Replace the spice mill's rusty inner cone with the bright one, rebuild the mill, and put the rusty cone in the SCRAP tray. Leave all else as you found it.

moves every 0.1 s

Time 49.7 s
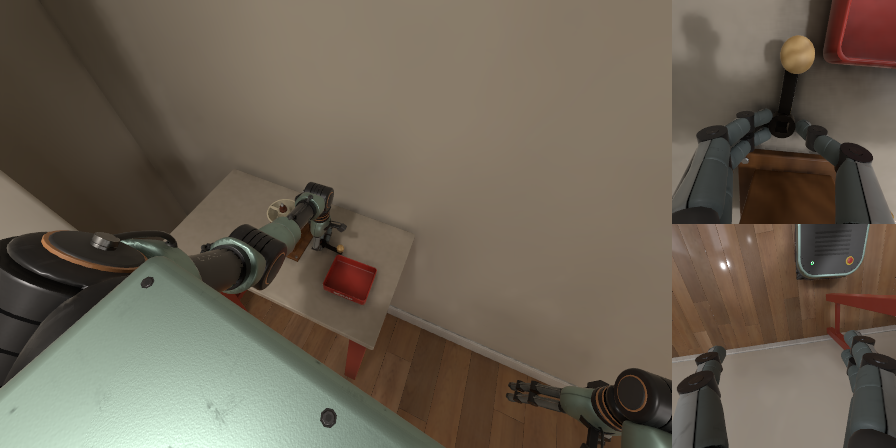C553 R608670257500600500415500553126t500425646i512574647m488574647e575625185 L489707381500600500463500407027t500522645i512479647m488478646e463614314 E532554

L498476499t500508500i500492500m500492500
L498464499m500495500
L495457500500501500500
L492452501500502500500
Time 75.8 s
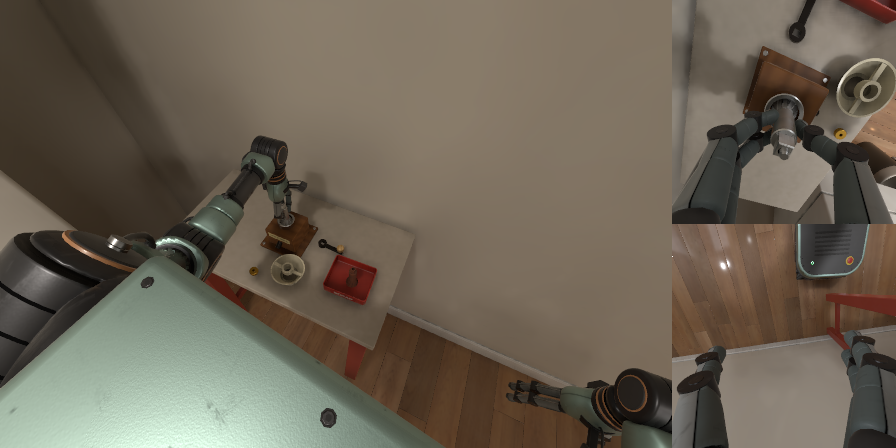C553 R608670257500600500415500553126t500425646i512574647m488574647e576626185 L460675389500600500490500401013t500518645i512487647m488488646e434613314 E532554

hold
L500499499
hold
hold
L500499499t500490496i500510496m500507497
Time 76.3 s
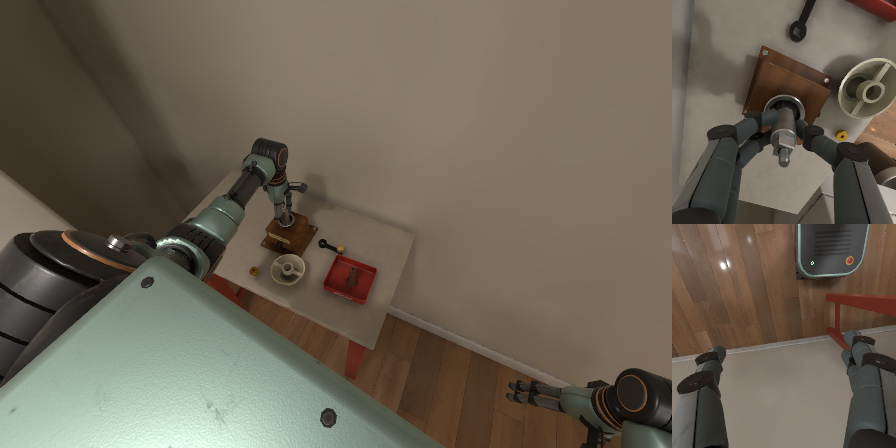C553 R608670257500600500415500553126t500425646i512574647m488574647e576626185 L460676390500600500490500401013t500518645i512487647m488488646e435613314 E532554

L500499499500501500500t500499500i500501500m500501500
L500499499500502500500t500501500i500498500m500498500
Lt500502500i500497500m500497500
L500494499t500503500i500496500m500496500
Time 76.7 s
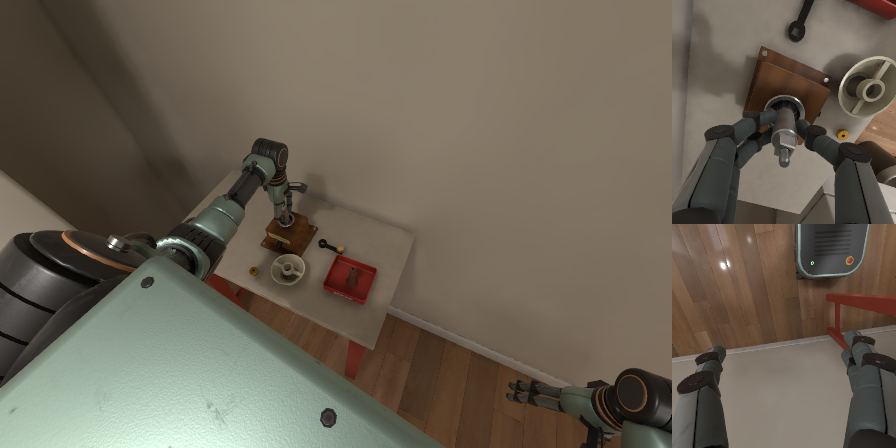C553 R608670257500600500415500553126t500425646i512574647m488574647e576626185 L460676390500600500488500401019t500521646i512484647m488486646e435613314 E532554

L500486499t500507500i500489500m500489500
L499474499t500512500i500486500m500484500
L499464497t500508500i500489499m500487500
L500461496500501500500
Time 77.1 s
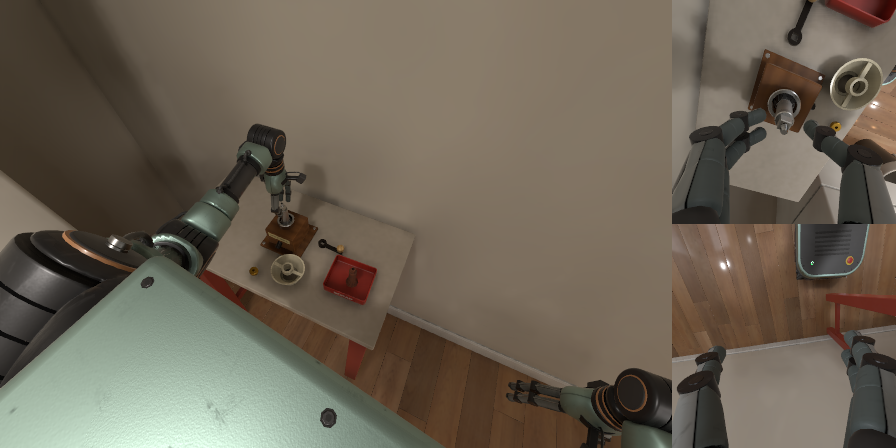C553 R608670257500600500415500553126t500425646i512574647m488574647e576626185 L460664389500600501488501401042t500531646i512472647m488471647e431611315 E532554

L500464493500502500500
L501476482500504500500
L502491470499506500500
L503508462499507500500
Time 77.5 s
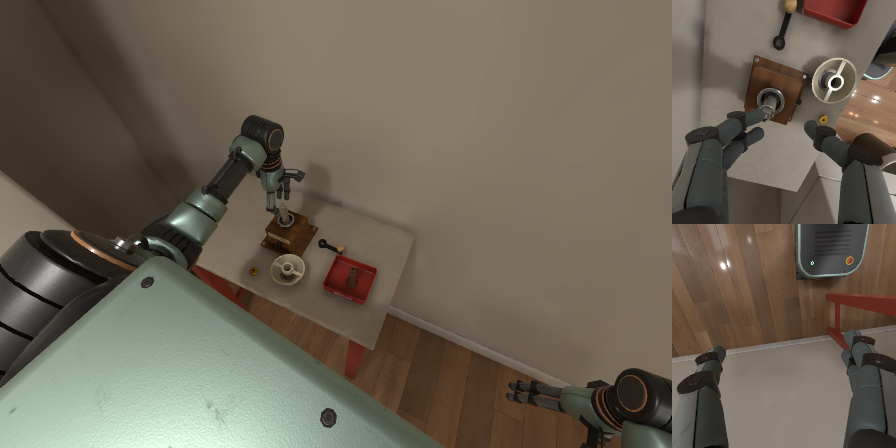C553 R608670257500600500415500553126t500425646i512574647m488574647e576626185 L461657380500600500481500402044t500531646i512470646m488470647e425611312 E532554

L503522457500509500500
L503531457500510500500
L503535459500511500500
L503537463499510499500
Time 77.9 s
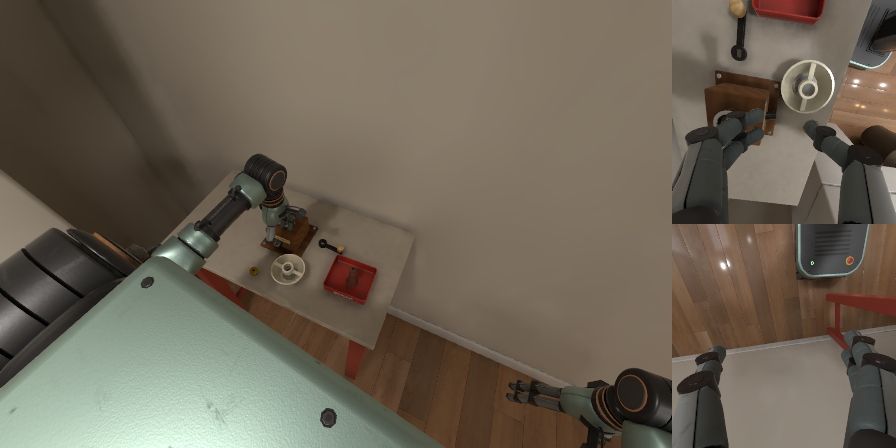C553 R608670257500600500415500553126t500425646i512574647m488574647e576626186 L462671363499600501466500406044t500531646i512470646m488470647e418616298 E532554

L503539466499510499500
L502537472500508500500
L502535478500507500500
L501526488500505500500
